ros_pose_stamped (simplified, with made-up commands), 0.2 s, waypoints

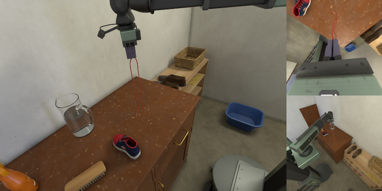R 649 291 519, 0 -1 -100, 76 -65 0, 1. Camera 247 675 724, 55 -58 -61, -77 -62 -10
pose: {position: {x: 0.6491, y: 0.2908, z: 0.5194}, orientation: {x: 0.909, y: 0.417, z: -0.004, w: 0.003}}
gripper: {position: 0.0014}

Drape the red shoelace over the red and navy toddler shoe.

pose: {position: {x: 0.6073, y: 0.2946, z: 0.5194}, orientation: {x: 0.881, y: 0.474, z: -0.004, w: 0.001}}
gripper: {position: 0.0000}
